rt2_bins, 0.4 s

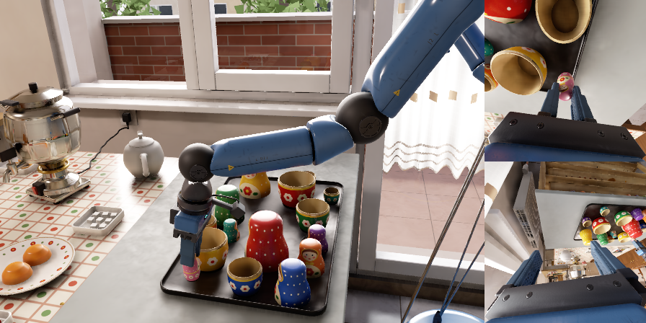R 409 -222 330, 47 39 -79, -64 77 0, 94. L 487 594 97, 16 7 -98, -41 91 0, 26. Base. Camera -122 1113 676, 59 -69 -42, -77 -63 -5

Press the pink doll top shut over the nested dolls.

0 128 128 128 128 128 128 0 123 82 178 129 128 123 251 128 128 128
